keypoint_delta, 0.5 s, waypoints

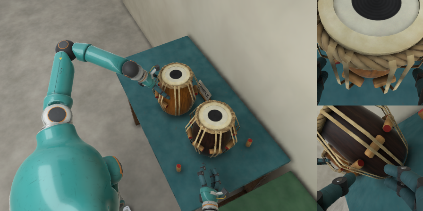R 143 1032 382, 8 14 99, 65 74 -16, 43, tips 0 -31 145, 12 29 146, -12 30 147. L -55 939 779, 49 83 25, 46 0 -89, 126, tips 0 75 146, 12 -74 147, -12 -74 147. Base. Camera 1919, -6 81 58, 100 7 0

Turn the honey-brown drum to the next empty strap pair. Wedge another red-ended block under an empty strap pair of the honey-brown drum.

R616506525512555497544501483t500500500i500499500m500500500 L504510504t500499500i500500500m500499499 B500500500
